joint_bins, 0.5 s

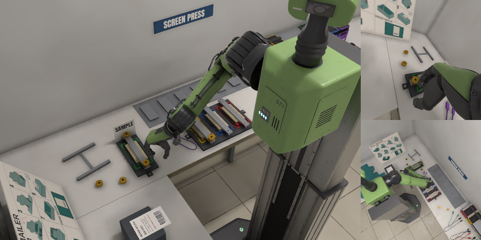R joints -38 43 127 -72 80, 275 -354 87, -3 7 -100, 68 -73 -7, 34, tips 15 22 124, 24 71 126, 6 72 125, -10 40 66. Torso joints 826. Base. Camera 656 435 1128, -37 -61 -70, -85 52 -1

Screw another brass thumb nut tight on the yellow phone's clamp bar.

181 107 91 132 84 98 128 127 128 128 129 128 128 129 128 128 128 128 128 128 128 128
